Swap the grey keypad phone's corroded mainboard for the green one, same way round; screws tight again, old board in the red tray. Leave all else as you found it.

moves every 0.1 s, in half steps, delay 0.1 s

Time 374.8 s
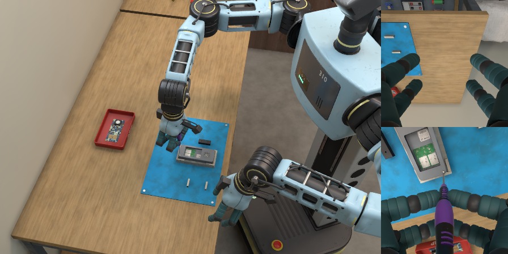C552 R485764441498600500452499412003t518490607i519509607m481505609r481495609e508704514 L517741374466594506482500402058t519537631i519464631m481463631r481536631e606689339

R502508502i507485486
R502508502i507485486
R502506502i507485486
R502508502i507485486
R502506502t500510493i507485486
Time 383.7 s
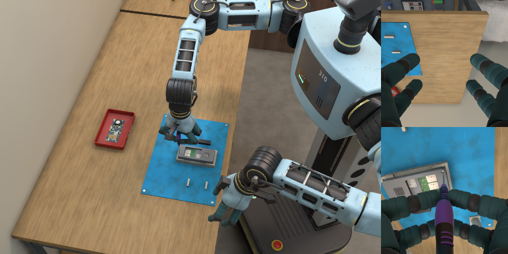C552 R489763443499600501402499517003t518490607i519509608m481505609r481495609e508704517 L517740374466594506482500402058t519537631i519464631m481463631r481536631e606688339

R478498496500346500500i508485486
R481500492500344500500i508485486
R485500487500350500500i508485486
R491500489498388500500i508485486
R495498494498436502500i508485486
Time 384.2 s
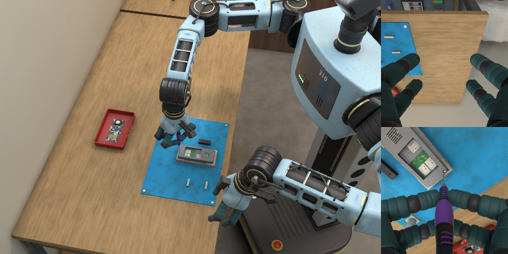C552 R485763441499600500437499423003t518490607i519509608m481505609r481495609e508704515 L517741374466594506482500402058t519537631i519464631m481463631r481536631e606688339

Ri508485486
R500498502500492502500i508485486
Ri508485486
Ri508485486
Ri508485486
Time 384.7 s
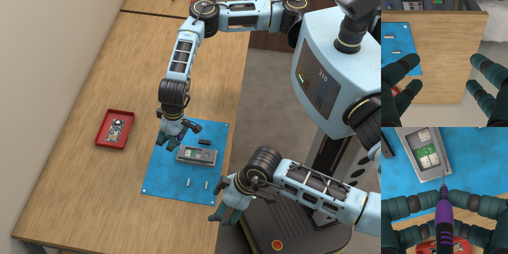C552 R485763441498600500453499412003t518490607i519509608m481505609r481495609e508704515 L517741374466594506482500402058t519537631i519464631m481463631r481536631e606688339

R502500502i508485486
R500506500500500498500i508485486
R500508498i507485486
R500510498i507485486
R502508500i507485486
R502508502i507485486
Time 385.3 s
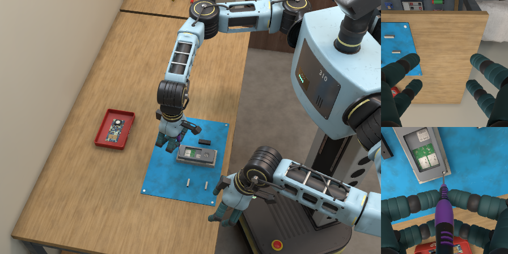C552 R484765440499600500452499412003t518490607i519509608m481505609r481495609e508705514 L517741374466594506482500402058t519537631i519464631m481463631r481536631e606688339

R502506502i507485486
R502508502i507485486
R502506502i507485486
Ri507485487
Rt500510492i507485487
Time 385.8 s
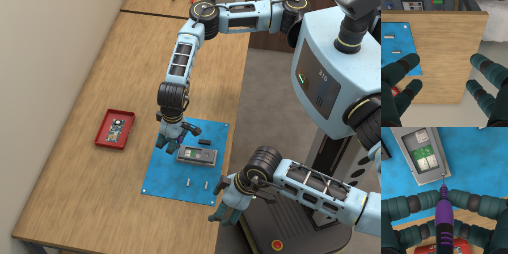C552 R485766440499600499452499412003t518490607i519509608m481505609r481495609e508705514 L517740374465594506482500402058t519537631i519464631m481463631r481536631e606688339

R500506504i507485486
Ri507485486
Ri507485486
Ri507485486
Ri507485486
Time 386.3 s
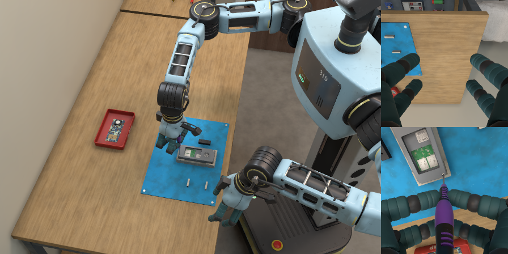C552 R485766440499600499452499412003t518490607i519509607m481505609r481495609e508706514 L517741374466594506482500402058t519537631i519464631m481463631r481536631e606688339

Ri507485486
Ri507485486
Ri507485487
Ri507485487
Ri507485486
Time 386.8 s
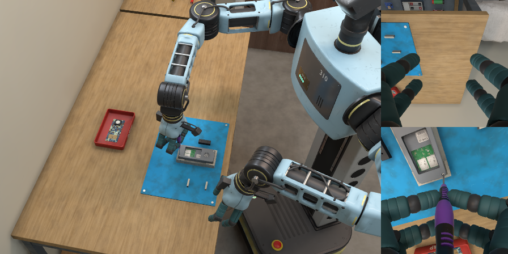C552 R485766440499600499452499412003t518490607i519509607m481505609r481495609e508706514 L517741374466594506482500402058t519537631i519464631m481463631r481536631e606688339

Ri507485486
R502506502500502502500i507485486
R505504508500538502500i507485487
R509504515500586502500i507485487
R516504519500628500500i507485487
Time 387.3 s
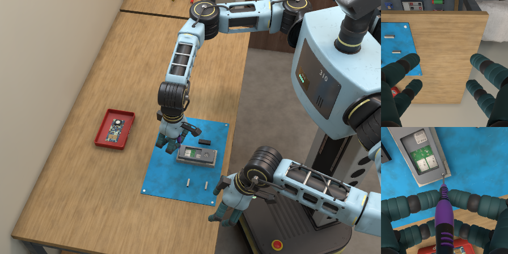C552 R485766441499600499439499421003t518490607i519509607m481505609r481495609e508706515 L517741374466594506482500402058t519537631i519464631m481463631r481536631e606688339

R520504516500650500500i507485486
R523506512500656500500i507485486e499496508
R527506508502658500500i507485486
R526504502502660500500i507485486
R526504498502660498500i507485487
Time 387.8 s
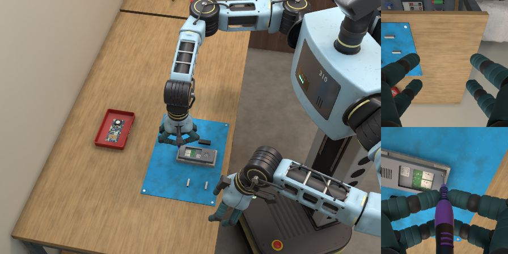C552 R489766443499600501401499514003t518490607i519509607m481505609r481495609e508705517 L517741374466594506482500402058t519537631i519464631m481463631r481536631e606689339

R523504492500660498500i507485486
R521506488500658498500i507485486
R517504484502658500500i507485486
R512504481502658500500i507485486
R508504479502660498500i507485486
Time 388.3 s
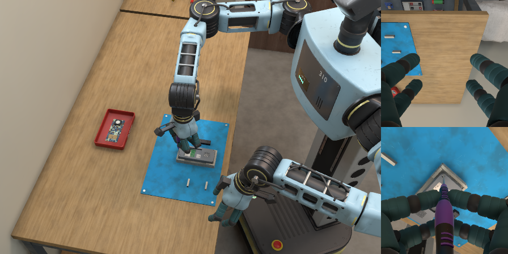C552 R493766440500600501467499594003t518490607i519509607m481505609r481495609e508705514 L517740374466594506482500402058t519537631i519464631m481463631r481536631e606689339

R502506480500660498500i507485486
R498504480500660498500i507485486
R492504481500658500500i507485487
R488506483500658500500i507485487
R483506487500658500500i507485486
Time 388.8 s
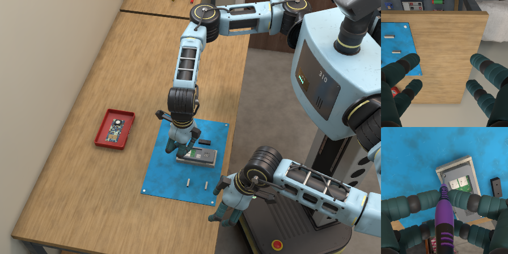C552 R492766435501600500569499572003t518490607i519509607m481505609r481495609e508706510 L517741374466594506482500402058t519537631i519464631m481463631r481536631e606689339

R481506492500660498500i507485486
R478504496500660498500i507485486
R478504502500660498500i507485487
R478506506500658500500i507485487e500494498
R479506512500658500500i507485486e501498506
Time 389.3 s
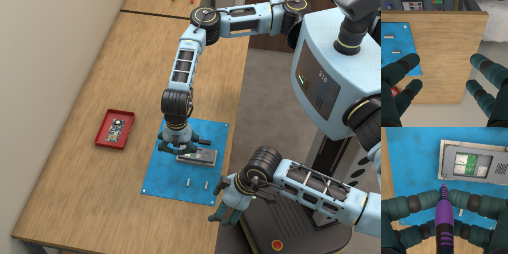C552 R487766434501600499596499471003t518490607i519509607m481505609r481495609e508706508 L517741374466594506482500402058t519537631i519464631m481463631r481536631e606689339

R481504516498658500500i507485487e497494510
R486506519498660500500i507485487e497500516 Le498502498
R488506523498656500500i507485487
R494506519500620500500i507485486
R497506512500572500500i507485486
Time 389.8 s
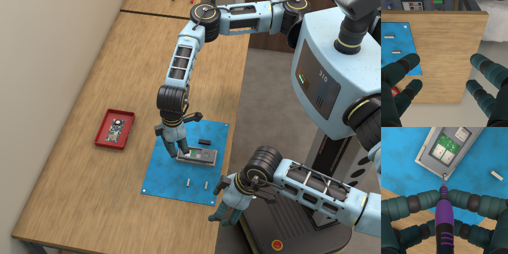C552 R484766437499600499523499403003t518490607i519509607m481505609r481495609e508705511 L517741374466594506482500402058t519537631i519464631m481463631r481536631e606689339

Ri507485487
Ri507485487
Ri507485486
Ri507485486
Ri507485487
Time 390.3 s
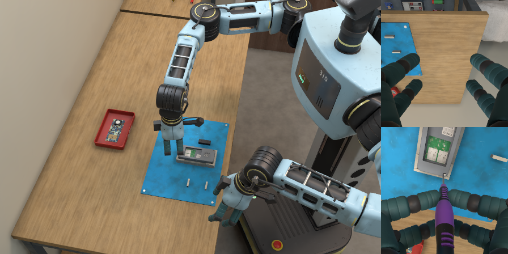C552 R484766438500600499509499400003t518490607i519509607m481505609r481495609e508705511 L517741374466594506482500402058t519537631i519464631m481463631r481536631e606689339

Ri507485487
Ri507485487
R500502502i507485486
R500494500i507485486
R502490500498494500500i507485486
